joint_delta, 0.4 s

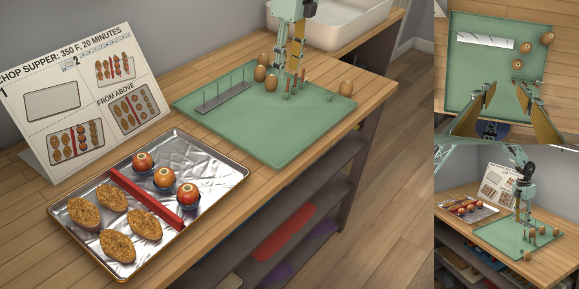R joints 7 39 100 1 42 -9, 811 -88 138, -1 2 -100, 2 -100 -2, 62. Torso joints 158. Camera 211 810 728, 54 -53 -65, -71 -71 -1

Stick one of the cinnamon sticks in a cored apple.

R513514497485484503500
